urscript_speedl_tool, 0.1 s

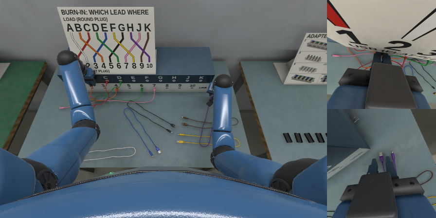R 294 741 492, 15 93 34, 92 0 -39, 26. L -396 678 526, 0 98 22, 100 0 0, 9. Base. Head 0 62. Camera 803, 0 88 47, 100 0 0

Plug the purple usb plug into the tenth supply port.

speedl(in_tool([0.000, 0.000, 0.000, 0.00, 0.00, 0.00]), a=5) # right
rq_move(184) # right
speedl(in_tool([0.021, -0.004, 0.004, 0.00, 0.00, 0.00]), a=5) # left
rq_move(255) # left
set_base([0.000, 0.000, 0.00])
set_head([0.00, 0.00])
